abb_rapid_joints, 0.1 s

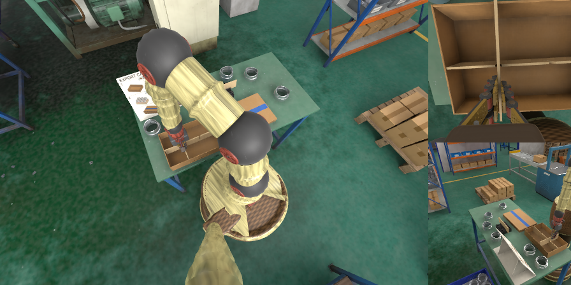R joints -11 16 44 111 -2 10 27, 414 72 97, 0 -1 -100, -24 -97 1, 4. Torso joints 403. Base. Camera 23 156 1020, 30 -25 -92, -62 -78 0
MoveAbsJ [-10.8,16.0,43.6,110.7,-2.0,9.5,26.7], vmax, fine, tool0;
g_MoveTo 3.7;
Set_torso [403.0];
Set_base [0.0,0.0,0.0];

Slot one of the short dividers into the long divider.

MoveAbsJ [-11.0,18.0,44.8,109.3,-2.6,7.6,27.4], vmax, fine, tool0;
g_MoveTo 0.0;
